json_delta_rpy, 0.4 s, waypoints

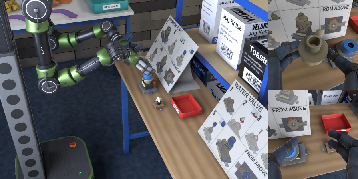R 566 -251 1023, 77 -20 -61, -15 -98 12, 60, tips 0 -40 145, 12 38 146, -12 38 146. L 583 -51 985, 75 -31 -59, -39 -92 0, 48, tips 0 32 144, 12 -33 147, -12 -32 146. Base. Camera 54 -1584 1904, 25 78 -58, 95 -31 -1

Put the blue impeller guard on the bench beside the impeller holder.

{"right": {"position": {"x": 16.8, "y": 77.4, "z": -54.1}, "rotation": {"roll": -3.1, "pitch": 0.0, "yaw": -1.6}, "thumb": {"thumb_x": 0.0, "thumb_y": -0.2, "thumb_z": -0.2}, "index": {"index_x": 0.0, "index_y": 0.3, "index_z": 0.0}, "middle": {"middle_x": 0.0, "middle_y": 0.3, "middle_z": 0.0}}, "left": {"position": {"x": 2.6, "y": 47.1, "z": -7.8}, "rotation": {"roll": -0.1, "pitch": -0.1, "yaw": -13.4}, "grip": 0.26, "thumb": {"thumb_x": 0.0, "thumb_y": -31.9, "thumb_z": -11.5}, "index": {"index_x": 0.0, "index_y": 27.1, "index_z": -8.1}, "middle": {"middle_x": 0.0, "middle_y": 27.0, "middle_z": -8.1}}, "base": {"forward": 0.0, "left": 0.1, "turn_left": 0.0}}
